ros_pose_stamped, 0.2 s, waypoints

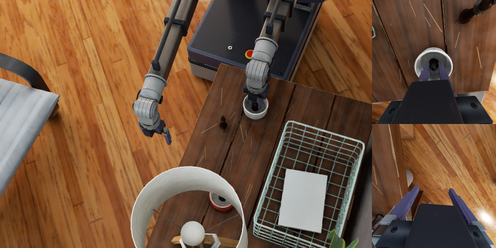R 818 -69 35, 0 0 -100, 0 -100 0, 80. L 565 208 36, 0 0 -100, 0 -100 0, 22. Camera 1329 470 1636, -34 -26 -90, -41 90 -11
right_pose: {position: {x: 0.8181, y: -0.0690, z: 0.0354}, orientation: {x: 1.000, y: 0.000, z: 0.000, w: 0.000}}
right_gripper: {position: 0.0800}
left_pose: {position: {x: 0.5652, y: 0.2081, z: 0.0355}, orientation: {x: -1.000, y: -0.001, z: 0.002, w: 0.000}}
left_gripper: {position: 0.0223}

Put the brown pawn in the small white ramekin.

right_pose: {position: {x: 0.8180, y: -0.0691, z: 0.0354}, orientation: {x: 1.000, y: 0.000, z: 0.000, w: 0.000}}
left_pose: {position: {x: 0.5656, y: 0.2083, z: 0.0354}, orientation: {x: -1.000, y: 0.000, z: 0.001, w: 0.001}}
left_gripper: {position: 0.0353}
